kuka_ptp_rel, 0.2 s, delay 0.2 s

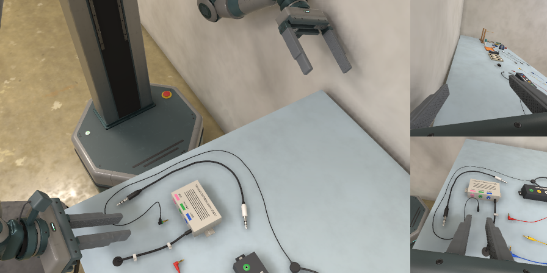R joints 42 34 -14 61 -95 97 -83, 687 -326 83, 6 76 -64, 100 -8 0, 30. L joints 4 9 9 127 -150 58 7, 649 265 180, 94 -24 -25, -14 -92 36, 128. Torso joints 750. Camera 1048 -370 832, -49 34 -80, 57 82 1

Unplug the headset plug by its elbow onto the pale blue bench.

R: PTP_REL {A1 0.37, A2 -0.07, A3 -0.12, A4 -0.79, A5 0.20, A6 0.46, A7 -0.57}
